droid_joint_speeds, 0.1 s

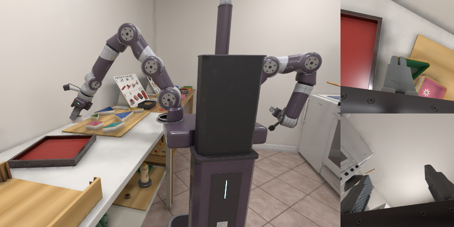R joints 107 28 43 122 -78 -88 13, 192 -495 88, 88 -47 -9, 46 77 44, 94. L joints 79 28 -4 119 49 2 138, 159 667 113, 14 56 -82, 99 -11 10, 2. Torso joints 658. Base. Camera -769 286 382, 95 -12 -27, -12 -99 0

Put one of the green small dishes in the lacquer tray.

[0.00, 0.00, 0.00, 0.00, 0.00, 0.00, 0.00, 0.00, -0.05, -0.73, 1.34, -0.51, -0.23, -0.28, 0.49, 1.00, 0.000, 0.000, 0.000, 0.00]
